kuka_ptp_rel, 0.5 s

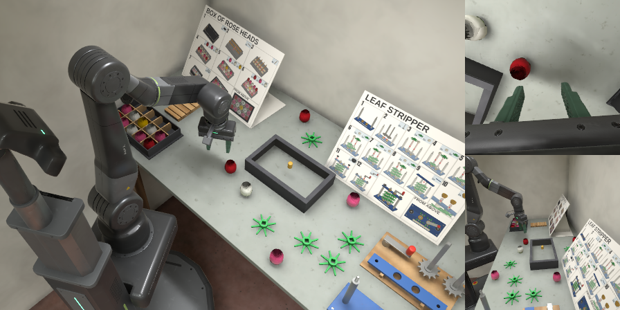R joints 29 16 104 3 56 -33, 355 -226 102, 8 1 -100, -5 100 1, 54. Torso joints 346. Base. Camera -513 -497 1151, 62 16 -77, 25 -97 0

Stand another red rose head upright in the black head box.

PTP_REL {A1 5.79, A2 3.23, A3 -1.30, A4 1.08, A5 -2.36, A6 -3.94}
